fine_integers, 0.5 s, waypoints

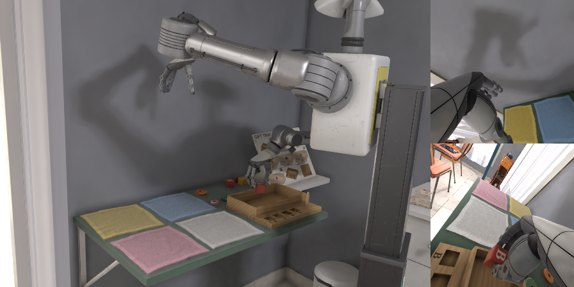R 417 -241 145, 1 0 -100, 63 78 0, 31, tips 15 26 134, 26 73 135, 7 73 135, -11 46 60. L 675 -17 528, 0 0 -100, -100 0 0, 104, tips 9 10 133, 25 -112 135, 6 -113 135, -11 -113 131. Base. Camera -195 1266 669, 47 -86 -22, -87 -49 4
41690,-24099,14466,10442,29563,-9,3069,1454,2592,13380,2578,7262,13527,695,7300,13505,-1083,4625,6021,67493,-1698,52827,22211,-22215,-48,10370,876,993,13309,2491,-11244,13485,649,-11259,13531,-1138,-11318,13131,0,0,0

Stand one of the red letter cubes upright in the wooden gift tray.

34663,-20351,10900,5962,30846,86,1581,1654,4491,12880,2435,6190,13237,647,6330,13184,-1079,4544,6088,67475,-1693,52843,22210,-22216,-27,10370,877,993,13308,2491,-11244,13485,649,-11259,13531,-1138,-11319,13131,-17,0,-2
